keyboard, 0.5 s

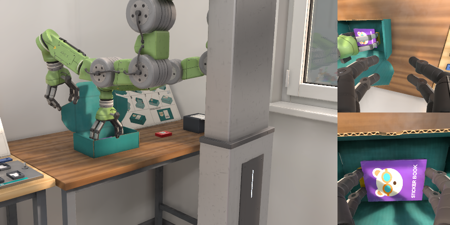R -261 483 1670, 1 100 0, -74 1 -68, 105, tips 18 -60 147, 18 61 146, -18 62 146, -18 -59 146. L -406 297 1539, 11 95 29, -73 28 -62, 51, tips 18 34 146, 18 -34 146, -18 -34 147, -18 34 147. Base. Camera 1324, 0 21 98, 100 -2 0

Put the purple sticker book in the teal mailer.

R> r2 z2 thumb 0 -12 -1 index 0 23 -2 middle 0 23 -2 ring 0 -23 -1
